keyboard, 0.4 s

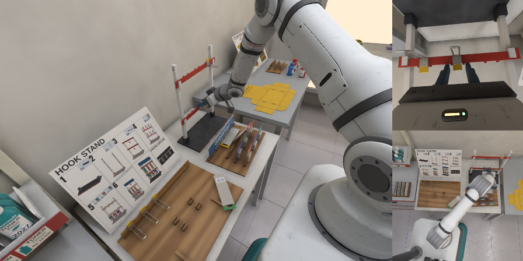R -12 504 817, -67 57 47, -56 1 -83, 38. Base. Camera 1415, -5 64 76, 100 8 0

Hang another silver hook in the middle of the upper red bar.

> d6 r5 s4
